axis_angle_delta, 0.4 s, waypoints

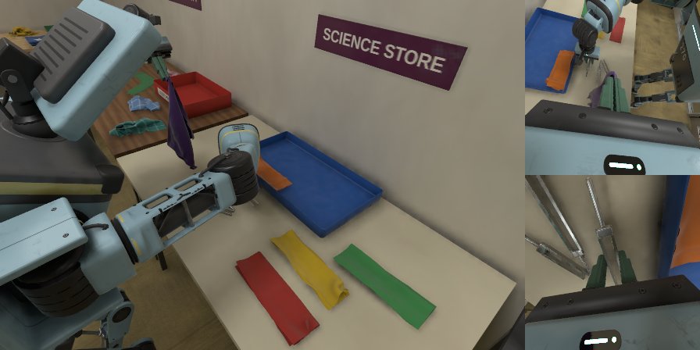R 591 -12 39, 0 -7 -100, 100 -5 1, 22. L 497 244 386, -6 -77 -64, -100 8 0, 2. Base. Camera 119 -638 714, 53 58 -62, 75 -66 2

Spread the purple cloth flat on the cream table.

right position: 0.0 0.0 -1.0; gripper: 1.3
left position: -0.4 0.6 2.2; rotation: -0.02 -0.04 1.00 0.7; gripper: 0.0
base: 0.0 0.0 0.0
